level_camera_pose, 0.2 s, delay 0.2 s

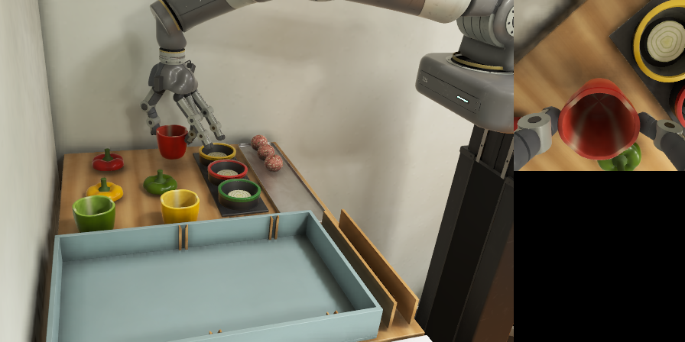R -174 500 1176, 0 100 0, 91 0 -41, 72, tips 0 -49 176, 30 116 164, 0 46 178, -30 117 163. Camera 596, 3 45 89, 100 -7 0
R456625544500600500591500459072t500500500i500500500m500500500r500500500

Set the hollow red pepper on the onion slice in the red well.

R478619534500600500594501467057t500505500i500490507m500494499r500489507
